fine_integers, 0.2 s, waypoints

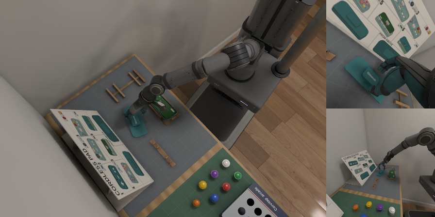R 547 -231 58, -1 0 -100, 89 -46 -1, 47, tips 12 9 104, 20 69 105, 5 69 105. Base. Camera 861 117 1275, -31 -21 -93, -61 79 3
54709,-23085,5847,-26824,-16245,76,4721,1244,946,10405,2021,6909,10520,492,6946,10521,0,0,0

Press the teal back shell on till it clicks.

56106,-23656,3213,-27126,-15854,18,4737,1252,938,10406,2018,6927,10521,488,6950,10516,-23,13,1
